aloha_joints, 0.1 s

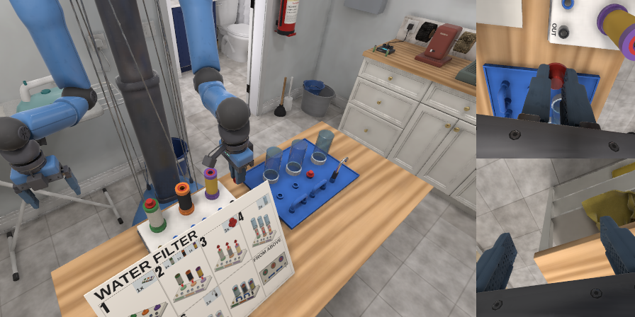R joints 25 -7 120 0 -113 -25, 352 -344 148, 0 0 -100, 0 100 0, 94. L joints -12 22 89 -5 -112 106, 547 133 180, 0 8 -100, -100 -10 0, 16. Torso joints 843. Base. Camera 973 -104 727, -63 35 -70, 47 88 2
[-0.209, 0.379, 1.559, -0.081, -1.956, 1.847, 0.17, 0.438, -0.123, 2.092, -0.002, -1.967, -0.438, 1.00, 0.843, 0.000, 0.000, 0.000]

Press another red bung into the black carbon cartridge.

[-0.316, 0.360, 1.606, -0.083, -1.975, 1.830, 0.00, 0.439, -0.124, 2.093, -0.001, -1.967, -0.438, 1.00, 0.843, 0.000, 0.000, 0.000]
